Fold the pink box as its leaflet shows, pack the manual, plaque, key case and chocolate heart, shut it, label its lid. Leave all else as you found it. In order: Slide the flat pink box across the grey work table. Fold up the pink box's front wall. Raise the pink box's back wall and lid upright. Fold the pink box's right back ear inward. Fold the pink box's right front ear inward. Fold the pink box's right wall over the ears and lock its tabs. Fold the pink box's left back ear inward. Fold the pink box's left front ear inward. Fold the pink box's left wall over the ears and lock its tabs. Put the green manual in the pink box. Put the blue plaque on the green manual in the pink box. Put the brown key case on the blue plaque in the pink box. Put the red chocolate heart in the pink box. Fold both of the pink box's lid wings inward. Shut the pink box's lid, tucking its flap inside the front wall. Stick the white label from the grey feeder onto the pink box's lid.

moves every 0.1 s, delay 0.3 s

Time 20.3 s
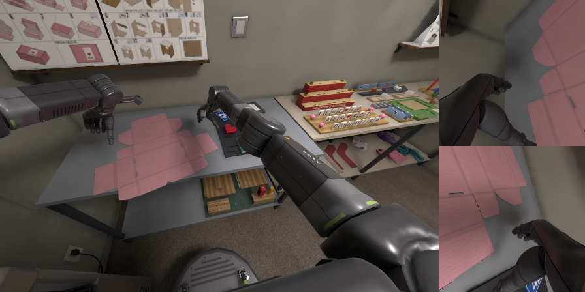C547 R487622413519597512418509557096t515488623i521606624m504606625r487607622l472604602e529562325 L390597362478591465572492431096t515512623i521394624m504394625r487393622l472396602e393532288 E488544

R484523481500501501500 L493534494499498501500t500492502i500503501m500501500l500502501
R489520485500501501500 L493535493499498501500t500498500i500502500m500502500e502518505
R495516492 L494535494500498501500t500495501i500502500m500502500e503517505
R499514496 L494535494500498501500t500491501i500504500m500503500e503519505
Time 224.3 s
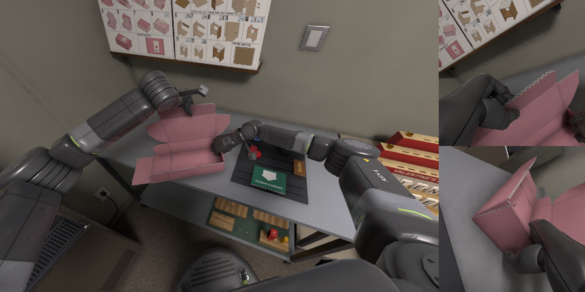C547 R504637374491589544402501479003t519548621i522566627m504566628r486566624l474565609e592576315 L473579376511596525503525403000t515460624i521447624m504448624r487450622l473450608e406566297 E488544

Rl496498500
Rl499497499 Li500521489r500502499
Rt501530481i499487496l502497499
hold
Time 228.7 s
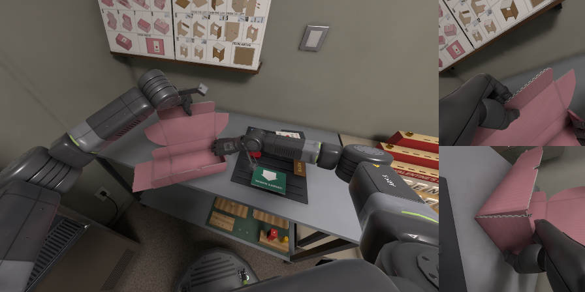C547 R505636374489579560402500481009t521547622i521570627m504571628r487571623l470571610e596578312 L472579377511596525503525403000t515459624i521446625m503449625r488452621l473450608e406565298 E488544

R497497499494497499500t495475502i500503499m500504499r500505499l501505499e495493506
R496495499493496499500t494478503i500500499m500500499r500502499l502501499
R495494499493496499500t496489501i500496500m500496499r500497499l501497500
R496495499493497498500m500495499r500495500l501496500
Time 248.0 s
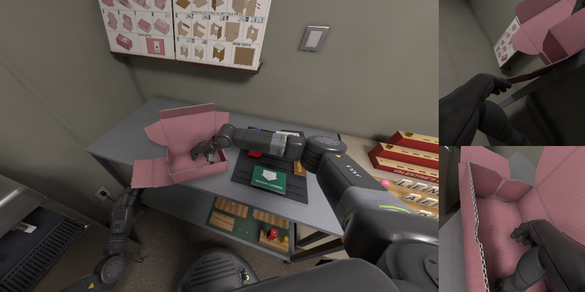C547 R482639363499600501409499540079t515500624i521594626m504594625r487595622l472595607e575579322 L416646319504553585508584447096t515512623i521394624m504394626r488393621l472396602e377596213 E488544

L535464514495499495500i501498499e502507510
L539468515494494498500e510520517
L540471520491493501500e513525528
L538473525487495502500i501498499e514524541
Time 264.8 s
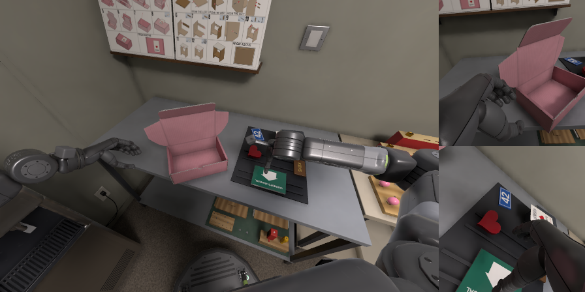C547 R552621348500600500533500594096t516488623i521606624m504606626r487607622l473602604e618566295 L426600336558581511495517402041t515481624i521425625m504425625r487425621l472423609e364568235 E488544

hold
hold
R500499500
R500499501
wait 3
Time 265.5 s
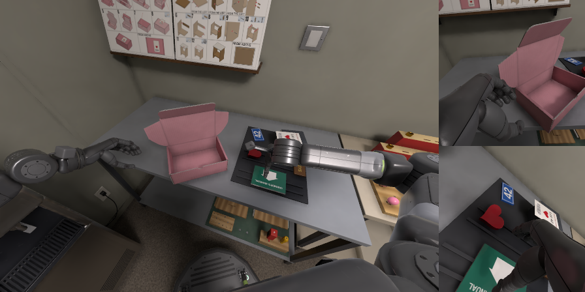C547 R552624347500600500533500594096t516488623i521606624m504606626r487607622l473602604e618568295 L426600336558581511495517402041t515481624i521425625m504425625r487425621l472423609e364568235 E488544

R504507492496500501500
R507515484493500502500
R509520480492500503500
R508519482493500503500e506496491
R505517487495500502500
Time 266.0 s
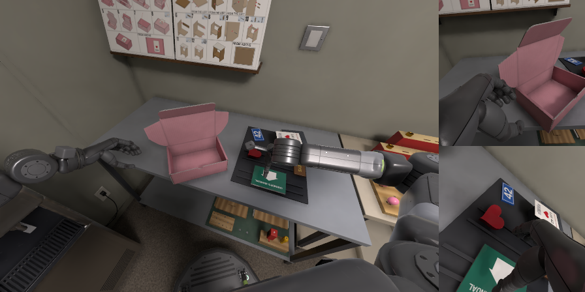C547 R553625345499600497533503594096t516488623i521606624m504606626r487607622l473602604e619567293 L426600336558581511495517402041t515481624i521425625m504425625r487425621l472423609e364568235 E488544

R501514492
R498509493500500500500
R497504493502500499500
R498503493507500497500
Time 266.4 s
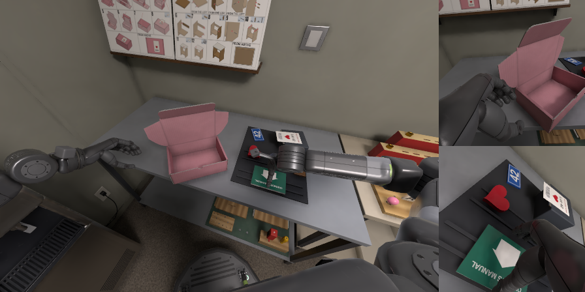C547 R555633339496599489533512594096t516488623i521606624m504606626r487607622l473602604e621567291 L426600336558581511495517402041t515481624i521425625m504425625r487425621l472423609e364568235 E488544

R499505494510500496500
R499504497509500497500
hold
R500500500
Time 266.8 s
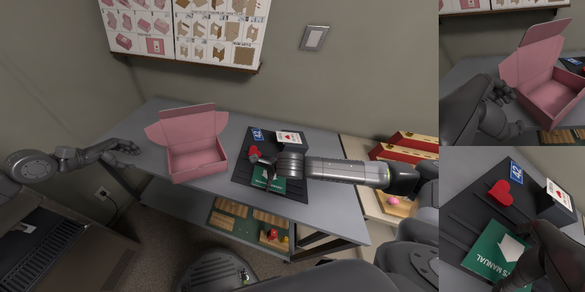C547 R554635337498600494533506594096t516488623i521606624m504606626r487607622l473602604e620569291 L426600336558581511495517402041t515481624i521425625m504425625r487425621l472423609e364568235 E488544

hold
hold
Rt499504501i500490501m500495499r500495500l499495503
Rm500495499
Rt500504501i500497501m500495500l500495502
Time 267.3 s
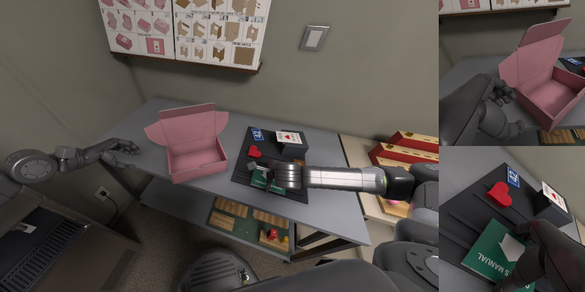C547 R554636336500600500533500594096t516488623i521606624m504606626r487607622l473602604e620570291 L426600336558581511495517402041t515481624i521425625m504425625r487425621l472423609e364568235 E488544

Rm500494500r500496500l500495502
Rt500504501m500498501r500496500l500495502
Rt500511503i500490502m500497501r501500500l499502499
Rt499520504i500486502m500496501r500499500
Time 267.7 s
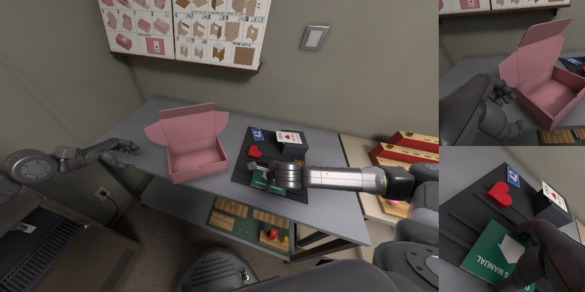C547 R554636336500600500533500594096t515489623i521602625m504602625r487602622l473595607e620570291 L426600336558581511495517402041t515481624i521425625m504425625r487425621l472423609e364568235 E488544

Rt499527504i500484501m500493500r500498500
Ri499486501
R500500500
Rr500497501
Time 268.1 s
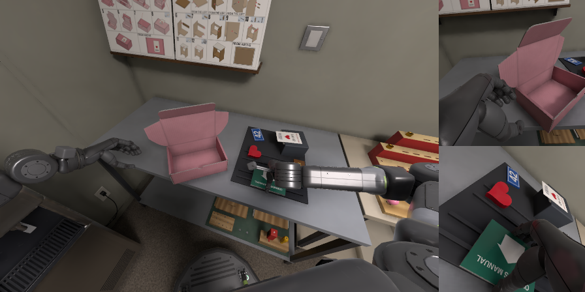C547 R554636336500600500533500594096t515489624i521600625m504601625r487601622l473591608e620570291 L426600336558581511495517402041t515481624i521425625m504425625r487425621l472423609e364568235 E488544

Rr501496501
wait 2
R499486508
R499473517
R498467522
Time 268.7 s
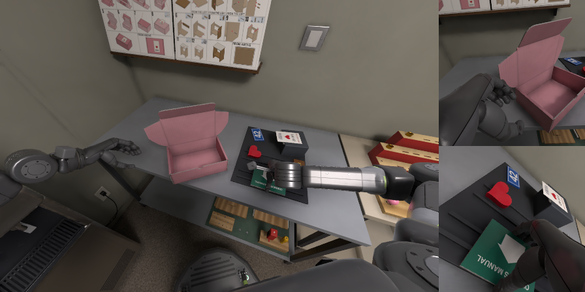C547 R554636336500600500533500594095t515490624i521600625m503601625r488600622l473592608e620570291 L426600336558581511495517402041t515481624i521425625m504425625r487425621l472423609e364568235 E488544

R498470521
R498473520
R498472520
R492467516500497500500
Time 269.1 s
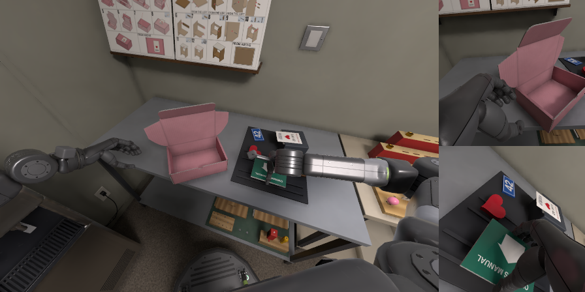C547 R554626343500600500533500594095t515490624i521600625m503601625r488600622l473592608e619567293 L426600336558581511495517402041t515481624i521425625m504425625r487425621l472423609e364568235 E488544

R484462511500494500500e492489514
R472469505500489500500t499524503i500486502r500497500
R464484500500485500500
R459496499500483500500
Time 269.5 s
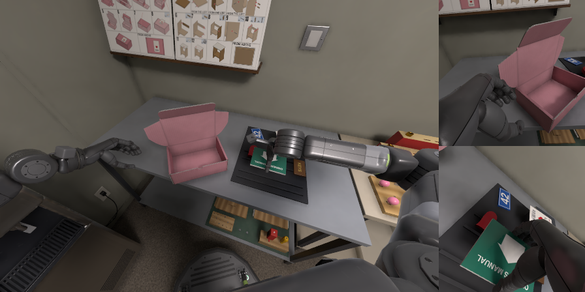C547 R551613350500600500530500595095t515490624i521600625m503601625r488600622l473592608e617564297 L426600336558581511495517402041t515481624i521425625m504425625r487425621l472423609e364568235 E488544

R459499504500482500500
R458500515500482500500
R456500524500482500500e472503524
R455500528500483501500e469502524
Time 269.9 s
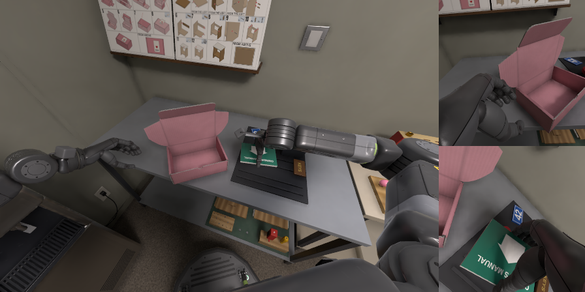C547 R538610351501600500512500599095t515490624i521600625m503601625r487600621l473592608e612564303 L426600336558581511495517402041t515481624i521425625m504425625r487425621l472423609e364568235 E488544

R453500526501484501500e467502523
R450500517501486501500e463504522
R448500506501489500500e460504521
R447500496500493500500e457505520
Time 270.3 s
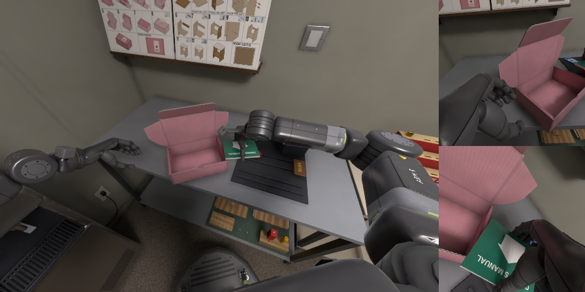C547 R518610361501600499485501599095t515490624i521600625m504601625r487601621l473592608e598566314 L426600336558581511495517402041t515481624i521425625m504425625r487425621l472423609e364568235 E488544

R448500490500496500500e456505517
R447500487501497501500e455504515
R448502486501497501500m501493500r500496501
R455513489
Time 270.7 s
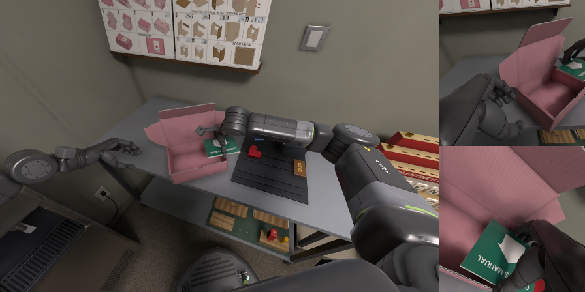C547 R497611362501600499474501597095t515490624i521600625m504601625r487601621l472592608e581568323 L426600336558581511495517402041t515481624i521425625m504425625r487425621l472423609e364568235 E488544

R464524494500498500500
R478536500
R489541505
R496544507e494519494
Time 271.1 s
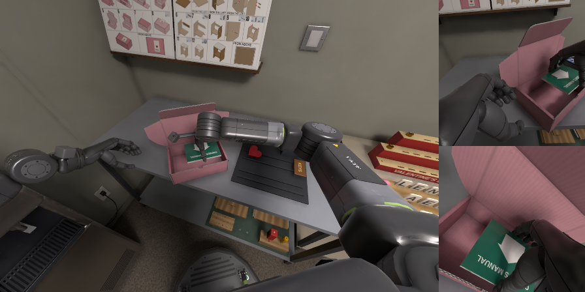C547 R479616358501600500471501596095t515490624i521600625m504600625r487600622l472593608e565572326 L426600336558581511495517402041t515481624i521425625m504425625r487425621l472423609e364568235 E488544

R498542506e495517494
R499533503e497514495
R501522501e499511496
R501510500
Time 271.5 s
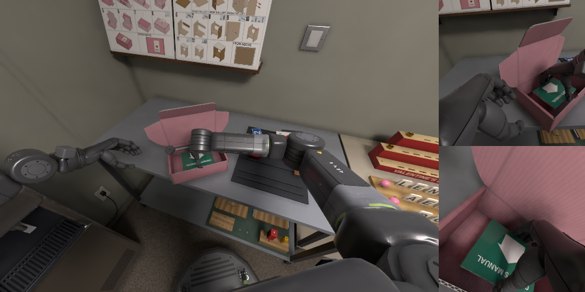C547 R475633361501600500470501595095t515490624i521600625m504600625r487600622l472593608e561579324 L426600336558581511495517402041t515481624i521425625m504425625r487425621l472423609e364568235 E488544

hold
hold
hold
Rt500512503i500493502m500497501r500498500l500501500
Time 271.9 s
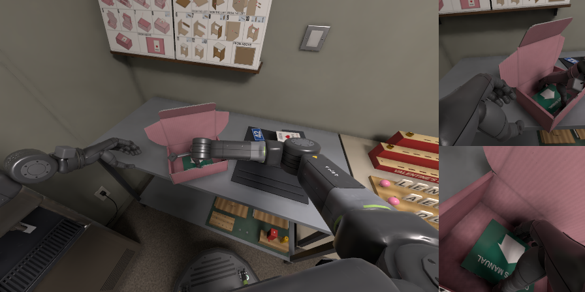C547 R475638361501600500470500595095t515490624i521600625m504600625r487600622l472593608e561582323 L426600336558581511495517402041t515481624i521425625m504425625r487425621l472423609e364568235 E488544

Rt500499500i500499500m500500501r500499500l500499500
Ri500501500m500501500r500501500l500501500
Rt500499500i500502500m500502500r500502500l500502499
Ri500503500m500503500r500503500l500503499
Rt500498500i500503500m500504500r500504500l500502499
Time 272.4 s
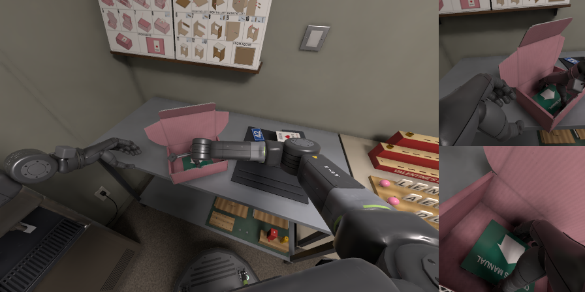C547 R475638361501600500470500595096t515487623i521600625m504601625r487600622l472593608e560582323 L426600336558581511495517402041t515481624i521425625m504425625r487425621l472423609e364568235 E488544

Ri500505499m500507500r500505500l500507497
Rt500499500i500503499m500508500l500509495
Rt500501501
hold
Rl500501500
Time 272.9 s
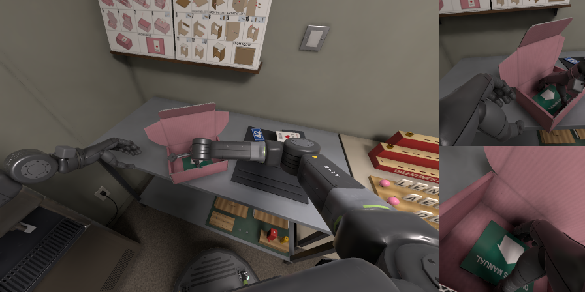C547 R475638361501600500470500595096t515486622i521605624m504603625r487605622l472596606e561582323 L426600336558581511495517402041t515481624i521425625m504425625r487425621l472423609e364568235 E488544

Ri500499500l500499501
Rm500501501l500499501
Rm500500501l500501500
hold
